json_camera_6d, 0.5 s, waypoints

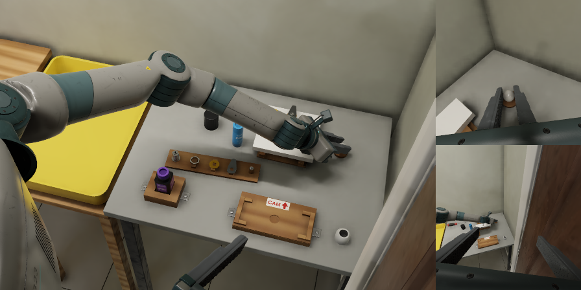R 77 158 631, 47 -24 85, 79 54 -29, 128. L 346 1 1541, 68 12 72, 44 72 -54, 24. Base. Camera 1260, 1 -61 -80
{"right": {"position": [0.077, 0.158, 0.631], "rotation": [0.385, -0.807, -0.447, 0.793, 0.537, -0.287], "gripper": 0.128}, "left": {"position": [0.346, 0.001, 1.541], "rotation": [0.584, -0.684, -0.437, 0.438, 0.719, -0.540], "gripper": 0.024}, "base": [0.000, 0.000, 0.000]}

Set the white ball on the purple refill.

{"right": {"position": [0.076, 0.157, 0.631], "rotation": [0.384, -0.808, -0.447, 0.793, 0.537, -0.288], "gripper": 0.128}, "left": {"position": [0.212, -0.023, 1.450], "rotation": [0.620, -0.616, -0.487, 0.301, 0.759, -0.578], "gripper": 0.021}, "base": [0.000, 0.000, 0.000]}
